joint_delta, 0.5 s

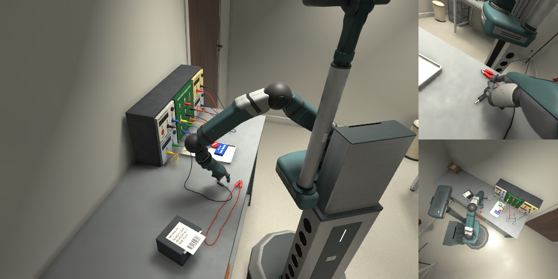R joints -83 45 83 78 -149, 152 476 43, 32 7 -94, -52 -82 -23, 0, tips 32 78 95, 29 110 121, 5 40 64. Torso joints 620. Base. Camera -669 672 857, 80 -17 -58, -20 -98 0

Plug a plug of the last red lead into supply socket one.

R483444617439503500t500500500i500501500m500500500
